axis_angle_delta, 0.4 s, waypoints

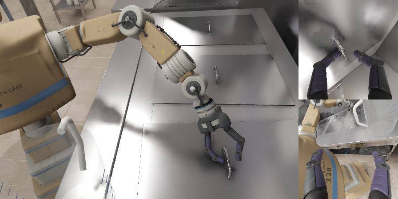R 263 -104 398, 17 85 -50, 80 -41 -43, 126, tips 0 -74 146, 0 74 147. L 650 518 183, 68 5 -73, 54 64 55, 32, tips 0 22 146, 0 -26 146. Camera 851 197 778, -65 29 -70, 49 86 -10

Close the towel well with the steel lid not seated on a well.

right position: 0.0 0.0 0.0; rotation: 0.45 -0.89 -0.02 0.1
left position: -2.2 -0.2 2.5; rotation: -0.47 0.87 0.12 0.1; gripper: 3.3; thumb: 0.0 0.4 0.0; index: 0.0 -0.1 0.1
